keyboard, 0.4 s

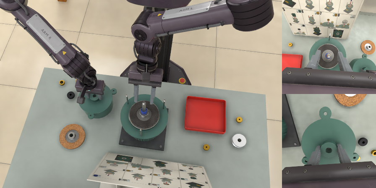R -222 1070 496, 0 100 0, -99 0 15, 42. L -5 880 394, -7 86 -50, -99 0 14, 45. Base. Camera 1178, -2 90 43, 100 2 0

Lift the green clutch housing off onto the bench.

R> f19 z17 L> f60
